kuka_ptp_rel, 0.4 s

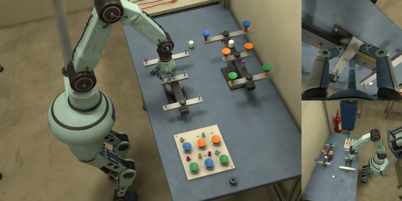R joints -5 17 124 0 32 -86, 379 34 114, 0 1 -100, -1 100 1, 40, tips 0 -23 148, 25 17 147, -26 16 147. Torso joints 287. Base. Camera 132 -1267 1597, 7 62 -78, 97 -23 -9

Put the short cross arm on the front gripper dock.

PTP_REL {A1 0.01, A2 0.92, A3 0.09, A4 -0.01, A5 -1.00, A6 0.01}
GRIP(25.0)
